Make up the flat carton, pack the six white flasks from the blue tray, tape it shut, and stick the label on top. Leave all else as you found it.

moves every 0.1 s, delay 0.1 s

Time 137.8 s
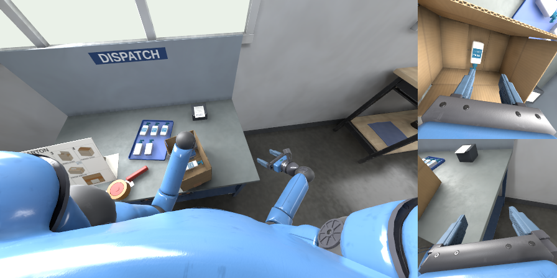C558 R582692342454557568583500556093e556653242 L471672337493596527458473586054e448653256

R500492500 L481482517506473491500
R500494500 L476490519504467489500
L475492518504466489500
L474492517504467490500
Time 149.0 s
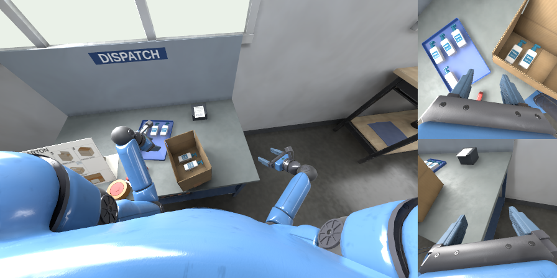C558 R582687342454557568583500556093e555653242 L422666346513592536574515434060e442653261

L458531515493481498500
L459533515494480499500
L460533514495481499500
L460533514495481499500
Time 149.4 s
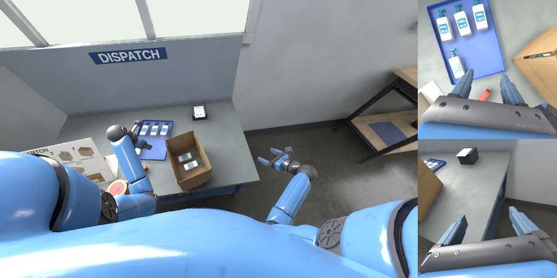C558 R582687341454557568583500556093e556653242 L404680352507595530590507457060e437651268

L460533514495481499500
L460532514495481499500
L459532514495481499500
L460532515495481499500
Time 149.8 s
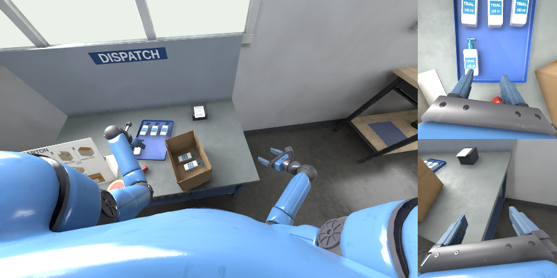C558 R582687341454557568583500556093e556653242 L386694358502597524599502484060e429648277

L469524511496485499500
L486511504498492500500
L497503500
hold
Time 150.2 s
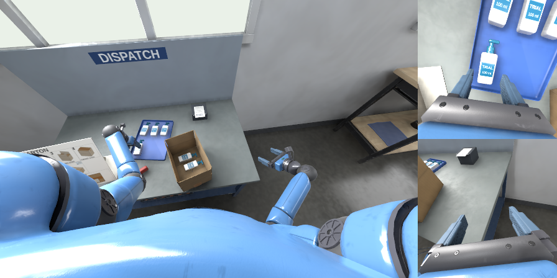C558 R582687341454557568583500556093e556653241 L376702362500598519600500501060e422643285

L500499500
hold
hold
L499501502
